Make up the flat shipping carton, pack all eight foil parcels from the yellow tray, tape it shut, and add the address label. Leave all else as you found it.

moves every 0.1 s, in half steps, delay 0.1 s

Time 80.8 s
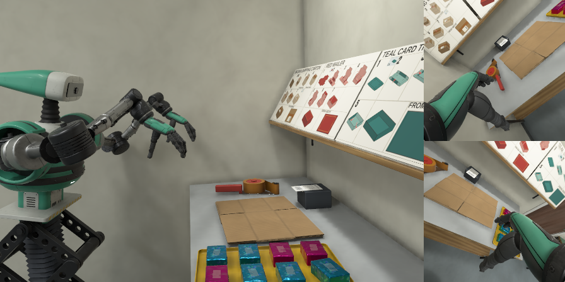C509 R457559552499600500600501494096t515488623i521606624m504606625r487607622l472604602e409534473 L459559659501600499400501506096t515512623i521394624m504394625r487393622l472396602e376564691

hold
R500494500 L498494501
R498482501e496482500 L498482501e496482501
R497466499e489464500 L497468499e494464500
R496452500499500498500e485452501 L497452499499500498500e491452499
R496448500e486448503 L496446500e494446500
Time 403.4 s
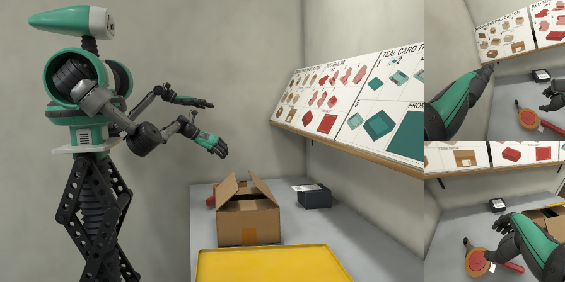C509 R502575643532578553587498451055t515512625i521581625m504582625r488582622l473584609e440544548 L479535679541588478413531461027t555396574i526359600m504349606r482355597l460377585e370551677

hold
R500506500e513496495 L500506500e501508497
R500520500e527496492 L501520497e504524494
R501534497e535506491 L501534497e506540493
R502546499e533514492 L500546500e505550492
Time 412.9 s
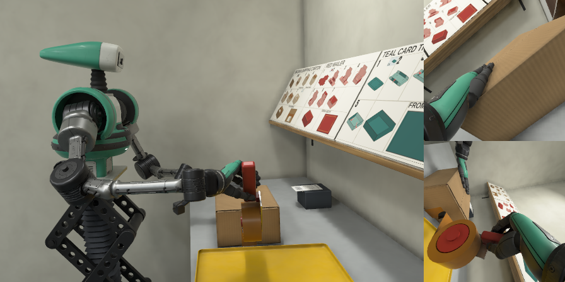C509 R522576480576557532501450586016t516529624i521560626m504561625r487556622l472556609e410559468 L512616575544590493411544513030t554395574i527355595m504345600r482354596l460376585e420589652

R501498504 L495520504i501498495m501501500r501502502l500500499
R506500521499494503500 L498526507t504503502i501499497m501501500r500501501l500501500
R509500541500490504500t502532487i499480492l500499500 L504530509503498503500i500502503m500501499l500501501
R508492550503494503500 L503532503i499504506m500501499r500503504l499500500
R504486552505498502500 L502534495i499502504m499500498r500504504l499500500
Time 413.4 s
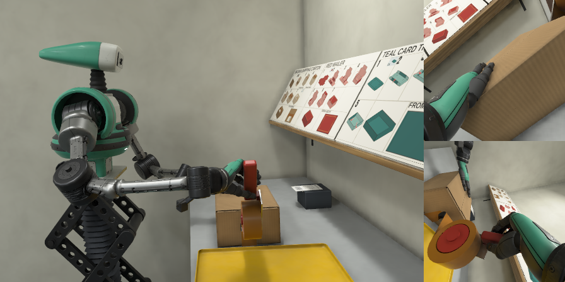C509 R523576486573558535498450587016t515529624i520560626m504561625r487556622l472556609e412559469 L512616575544589492411545512031t555396574i528355593m506345600r483353595l460377584e420589652

R502480546e490498495 L502534489m499499497r499503504
R502482540e489494493 L503534484t503502502i500501502m499498496r499504504l500501502
R505490524t506534487i501485494m500495498 L503534484i500502502m500498495
R505498507t508536487i501488495m500496499 Lt505503502i500501501m500497494r501503503
Li500501501m501497493r503505505l501502502
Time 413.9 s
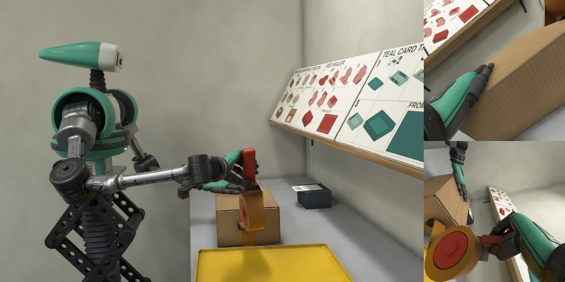C509 R523572496573559535498451587017t511525625i522554625m504559625r487556622l472559610e410559468 L513616573545589490412546511031t553395575i526355595m504344599r480354596l459376584e420589650

Rt509536487i499491496l499495499 Li501502503
R504502500507502502500t510536486 Lt506503501m500501501r504505506
R508504504510516509500l499496499 Li501502502m500502504l502502503
R509504507514528514500 L502534493i501504504r505505506
R507502506512522510500t510537486 Lt506503501i501503503m500504505r505505506l502503503
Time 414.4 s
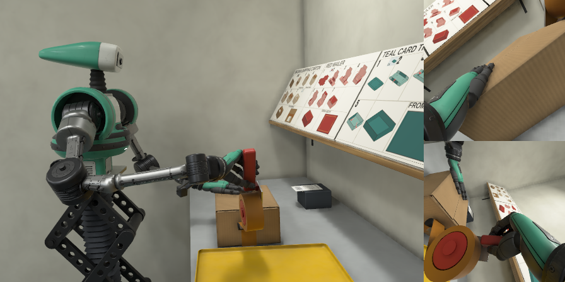C509 R523572496573561530507449586017t511524625i522554624m504559625r488556622l472559610e408559468 L513616573545589490412546511031t554396575i526356596m504343598r480354596l459376584e420589650

R506498504t511538486m500498499 Lt507503501r505505506l502503503
R506486504t512538486i499493497l498495499 Lr505506506
R505474507504500500500t513538486 Lt508504500l502503504
R502466512503500501500l497496499 Lt507503500m500501502l502503504
R502464516501498502500e501476487 Lr504506507
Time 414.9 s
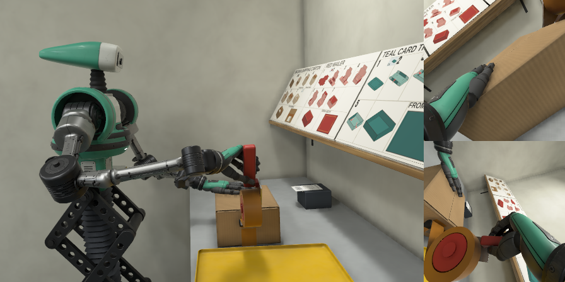C509 R523567498574563523515451586017t511523625i521553624m504559625r488556622l472559610e405555465 L513616573546589491412546510030t556396574i527356597m505346601r482355597l460377585e420589650

R502462523496498501500t513539486e503470486 Lm500502502
R503462531494500500500t514539486i499494498e503466486 Lm500501501
R503462544487500500500l497496499e506452483
R504464556481498501500t515539485l496496499 Lm500502502
R503468570473498502500 Lt504502501m500503503
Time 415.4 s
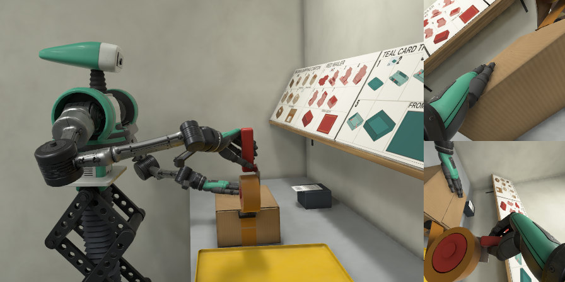C509 R523558507574567512514468594018t511523625i521553624m504558624r488556622l472558609e407541460 L513616573546589491412546510031t557397574i527356597m505346601r482355597l460377585e420590650

R502474578467500502500e536468499
R502482585464500501500t515540485l496497499 Lt503502501l502502503
R504490590463500499500t515539485 Lt503502501
R506500592461500500500 Lt502502501
R506508590460500500500t515539485 Lm500503503l502503503
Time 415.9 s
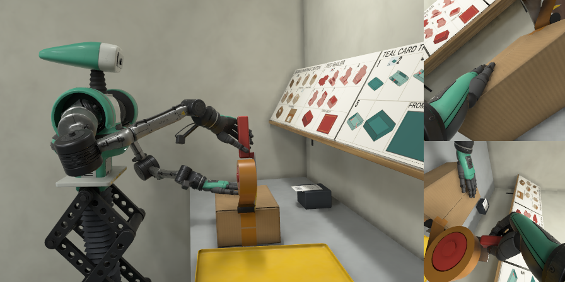C509 R523553528574565483514510598018t512524625i521554625m504559625r488556622l471558609e423542465 L513616573546589491412546510030t557397574i527356597m504346601r482355597l460377585e420590650

R505518588460500500500t515539485 Ll502504504
R505524588460502500500 L498534494t503501501m500503504l502503503
R504532586460502500500 Li501503502m500503504l502502502
R505540581460500500500
R503550578460500500500t515538485
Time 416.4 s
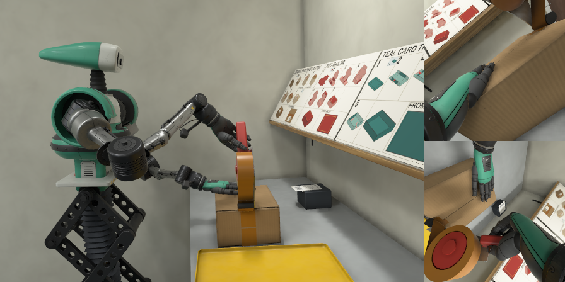C509 R523559547573553457515549586018t513524625i521554625m504559625r488556622l471558609e443548479 L513616573546589492412546510030t556396574i526357597m504346602r482355597l461377585e420590650

R504556573460500500500 Li501503504l501502502
R504564567458500501500 Li501503503
R505566558460500500500t515538485 Li501503504l501502503
R505538537 Ll501503503
R505500513506500500500 Lm501504504l501502503
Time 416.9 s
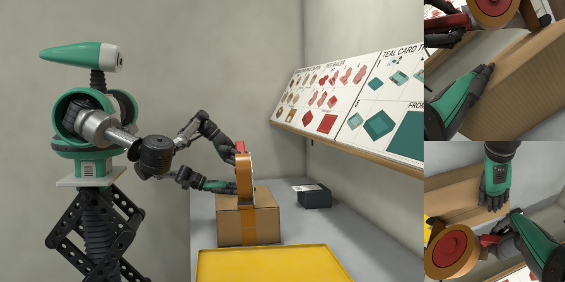C509 R523572564574530439514581557017t514525625i521555625m504560625r488556622l470558609e458550503 L513616573546589492412546510030t556396574i527357597m504346601r482355597l461377585e420590649

R504490500515500501500l498497500
R505498496 Lt502501501i501502503
Ll500501501
Lt501501501m501504505l501503503
R506506498 Lt502501501i501502502l501502502
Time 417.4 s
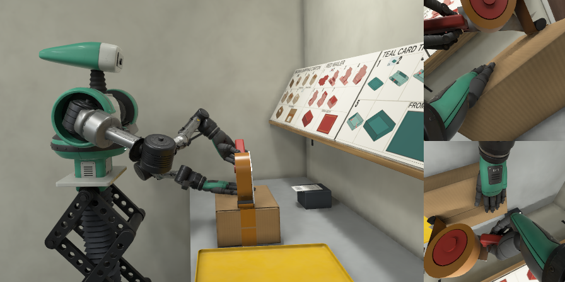C509 R523570565574532440514579560017t514526625i521556625m504560625r488556622l470558610e459550504 L513616573546589492412546510030t557396574i527356597m504346601r483355597l460377585e420590649

R504502505505496502500l500497499 Lt501501501m502504505r503507507
R504500516504492505500
R503496526506494504500 Lt502501501i502503503
R504494535511498502500i499490496l500496499 Lt501501501m502503504
R505490537517500500500 Lt501501501m503503504
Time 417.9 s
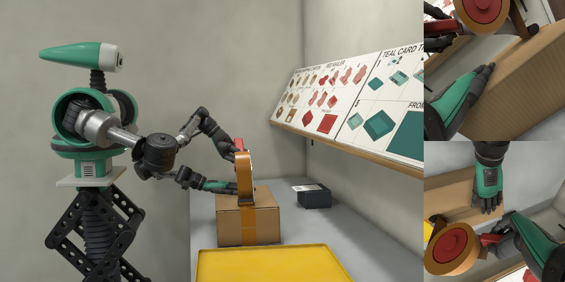C509 R523568571575534444510578561017t515527625i521557626m504561625r488556622l470558609e461550508 L513616573546589492412546511030t558397574i526357597m503346602r482355597l460377585e420590649

R506486534519500499500 Lt499500501m503503503l501501501
R506484532520500501500 Lm503504504
R506484532520500501500 L499532498m503504505
R505486530522500500500 L490518508506504511500m503503503
R505486530522500500500t511536485l501496499 L477500519506506511500t501501501r503506506
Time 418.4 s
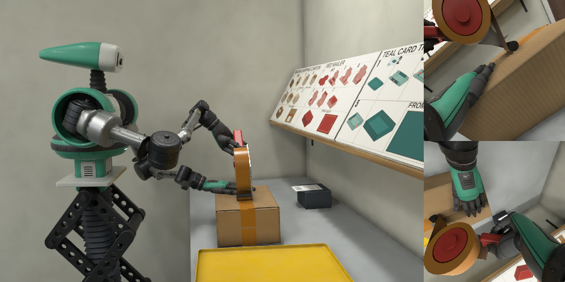C509 R523563581575542449510570571017t515527625i521557625m504560625r488556622l470557609e462549514 L512616573545589493412546512030t557396574i528357597m505346602r483356598l461378586e420590650

R503486531519500499500 L450486525505512513500l500501501
R501486536519500499500 L422474527504518518500t499500500m500503502l499500500e479490563
R498488539519500499500 L404478523505522519500t498499499i499499499m499501500r500502503l499499499e478488566
R500492539517500500500 L403490515505524519500i499498498m499500498r498498499e474488557
R500496540513500500500l502496499 L429508510503520514500i499498498m498497496r497495495e476490545
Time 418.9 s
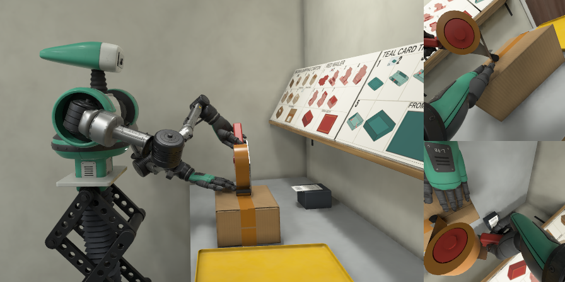C509 R523560590575548454509561579017t515527625i521557625m504560625r488556622l470557609e464549520 L492611579533594490410534528027t555396574i528358598m506351608r485360603l460377585e413588665

R502498544510500498500 L460520508501516508500m499497496r498496495
R501502549508500499500 L482530509m500497496
R503504552 L491532505501504504500m501499498
R501504553 L494528502m502501499r500501501
R499504549l503495498
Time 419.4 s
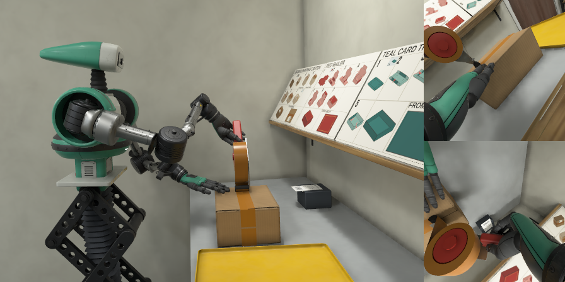C509 R523559604575549455510559580017t515527625i521557625m504560625r488556622l471557609e465547532 L487615580532594488413534535033t555396574i527353593m503342597r482352594l460377585e410587670

R502504544 L496518501m503502501
R502504540 Li500504505m502506505r500503504
R503504531 Li500505506
R502504523 Lm502506507r500504505
R502504512t510535486l502496499 Li500506507r501505506
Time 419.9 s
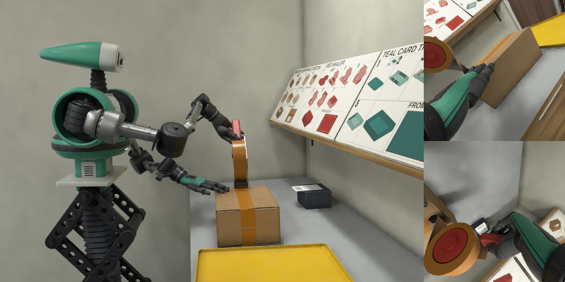C509 R523559613575549455510559580017t515527625i521557625m504560625r488556622l471557609e465545541 L487615580532594487413535535033t555396574i526353592m504343595r482352593l460376584e410587670

Li500507508m502506508r501506507l501502502
Lm502506509r501506507
Li501507508m502507509r501506507
Li501507508r501506508l500502502
L496518501i501507508m502508509r501507508l500502502
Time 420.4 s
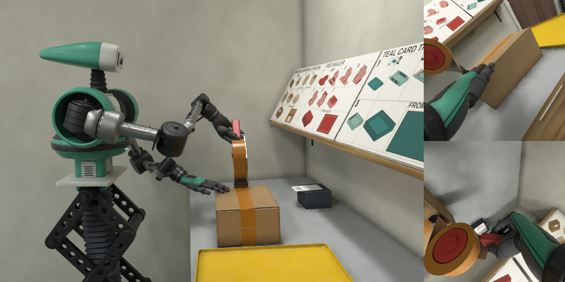C509 R523559614575549455510559580017t515527625i521557625m504560625r488556622l471557609e465544541 L487614580533594487413535534032t555396574i527354594m504344598r482353595l460377585e410587670

R504504494504502500500 L496520500i500508509m502509510r501507508l500502502 B500500502
R505504492 L497520497i500508509m502508509r501506506l501502502 B500500503
R505504490i500491497r500498499l503496499 L496520495504502511500i500509509m501509510r501507508l501502502 B500501504
R506506487504502500500 L495520493504504511500i500509509m501507508r501508508l501502502 B500501506
R507506485504504499500 L495522491504504511500i500509509m501507508l500501502 B500501507
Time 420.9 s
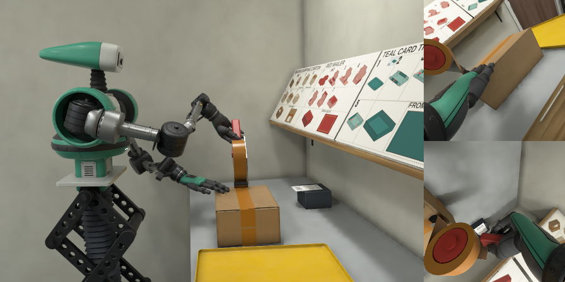C509 R523559614575549455509559580017t515527625i522557625m504560625r487556621l471557609e466545541 L488614580533593487413536534030t555396574i527356596m504345600r482355597l461379587e409587669

R506504481504504499500 L494522489504504511500i500509509m501508509 B500501508
R506504476504504500500 L493522488504504511500l500500501 B500501509
R508504476504506500500 L494522485502506512500i500509510m501508509r501507508l500499499 B500501511
R509506473504506500500 L494524483502506512500m501509509 B500502512
R508504471504506500500 L495524481504506511500m502509510 B500502513
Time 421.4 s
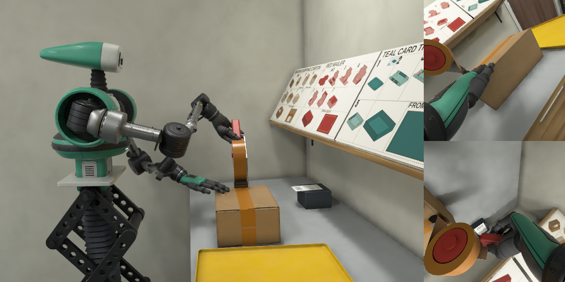C509 R523559614575549455510559580017t515527625i522557625m504561625r487556621l471557609e468546541 L487614580534593486413536534030t555396574i527356596m504346601r482355597l461378587e408588669

R510504469504506500500 L495524481504506511500l500499499 B500501514
R511504466504506500500 L494522479505506513500i501508509r501507507 B499501515
R511504462504508500500 L495522476505506513500i501508508 B499502516
R511506460504508500500 L495524474504508511500i500510509 B500502517
R511506460504508500500 L494524472504508511500i500511510m501509509 B500502517
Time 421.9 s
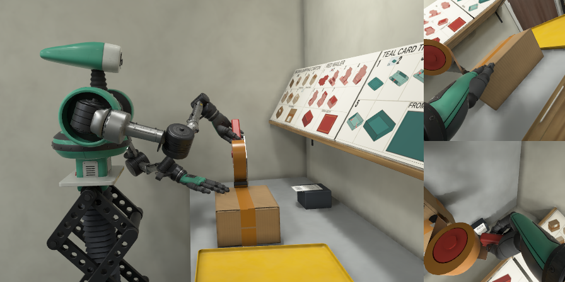C509 R523559614575549456509558581017t515527625i522557625m504561625r487556621l471557609e470547540 L487614580534593487413537534030t555396574i527357597m504346601r482355598l460377586e405589667

R512506457504508500500 L493524471505508513500i500508508 B500503518
R511506455504510499500t509535486m501495498l504495498 L493524471505510513500 B500503520
R512506453504510499500 L493524471505510513500i501508508m502509510 B500502521
R514506452504510500500 L494524468504510511500e524498485 B500502521
R513504450504510500500l503497499 L494524466504510511500m501510510 B500503522
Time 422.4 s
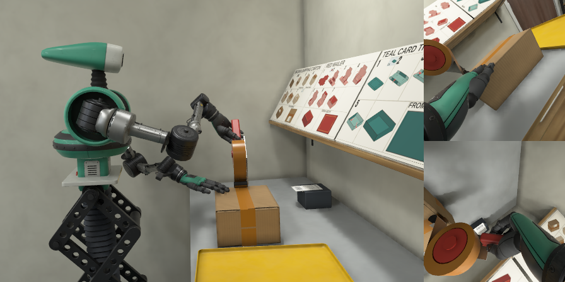C509 R523559614575549456510558581017t515527625i522557625m505560625r487556621l472557609e474548540 L488614580534593487413536534030t555396574i527357597m504346601r482355598l460377586e403589665

R513506450504510500500 L494524466505510513500r502506507 B500503522
R513506448504510500500 L493524464505510513500 B500503523
R514504446503510501500 L493524464505510513500m502510510 B500503524
R514504446503510501500e501502457 L495524463505510513500r501505505 B499503524
R514506446504512500500e498502456 L495524463504510511500r501505505 B499503524
